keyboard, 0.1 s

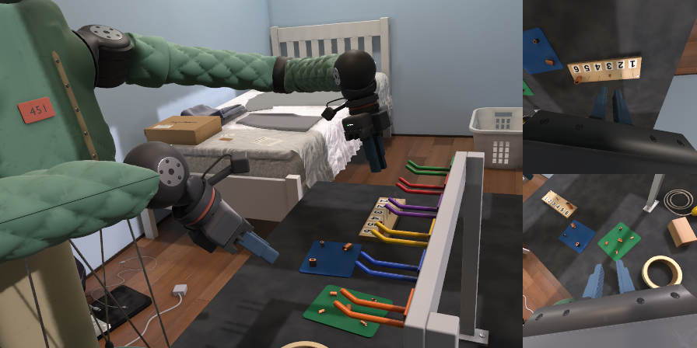R -38 365 636, 60 76 27, 41 0 -91, 23. L 210 382 978, 17 97 -17, 71 0 70, 12. Camera 504, -4 36 93, 99 11 0

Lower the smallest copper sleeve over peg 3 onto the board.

esc
